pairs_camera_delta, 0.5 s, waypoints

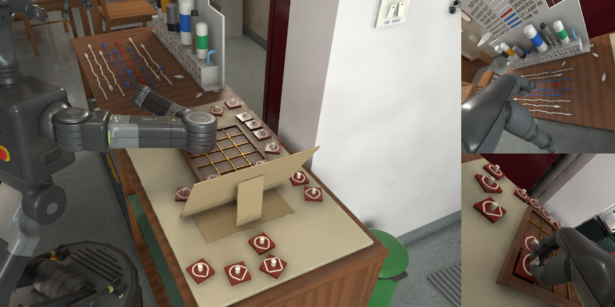R -153 -66 1487, 17 79 58, 93 -32 16, 4, tips 15 38 123, 24 58 125, 6 57 124, -10 43 56, -22 42 51. L -544 -507 1483, -1 79 61, -52 52 -68, 96, tips 15 12 123, 21 -106 124, 4 -106 125, -13 -107 122, -28 -104 102. Base. Camera 926, 1 -79 -61

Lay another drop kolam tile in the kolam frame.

R: position x=-5 y=+7 z=+8 rotation rx=+1.5 ry=-2.5 rz=+3.4 grip=-4 thumb thumb_x=+2 thumb_y=+13 thumb_z=-5 index index_x=-3 index_y=-10 index_z=-3 middle middle_x=+0 middle_y=-6 middle_z=-3 ring ring_x=+0 ring_y=+0 ring_z=+0 little little_x=+1 little_y=+0 little_z=+0 | L: position x=+0 y=+0 z=+0 | base forward=+0 left=+0 turn_left=+0.0
